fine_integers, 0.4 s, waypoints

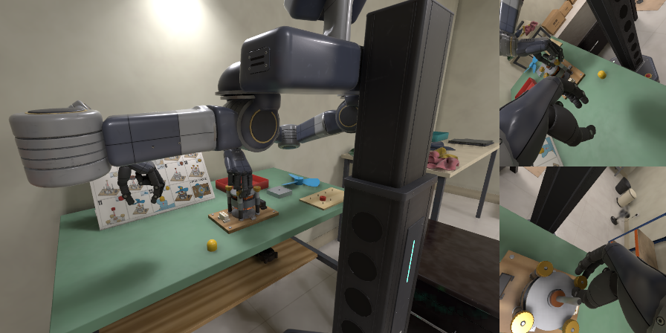R 281 99 112, 11 3 -99, -97 20 -10, 21, tips 15 28 125, 24 64 125, 6 64 126, -10 40 66, -22 39 59. L 320 386 152, 1 0 -100, 35 94 0, 40, tips 15 -19 124, 24 -74 125, 7 -74 125, -10 -40 66, -22 -39 59. Base. Camera -312 503 388, 78 -58 -26, -60 -80 -2
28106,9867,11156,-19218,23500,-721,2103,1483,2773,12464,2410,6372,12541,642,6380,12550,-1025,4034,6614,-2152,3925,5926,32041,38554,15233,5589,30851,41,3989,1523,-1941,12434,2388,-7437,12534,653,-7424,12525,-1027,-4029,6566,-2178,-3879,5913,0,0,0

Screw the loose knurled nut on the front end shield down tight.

28076,9764,11155,-18738,23915,-778,0,2084,6995,10315,2125,4516,11719,516,4497,11488,-1022,4035,6204,-2039,3925,5579,31980,38598,15262,5589,30851,36,3992,1536,-1915,12436,2384,-7454,12532,676,-7462,12520,-1031,-4019,6564,-2151,-3883,5922,14,-6,0
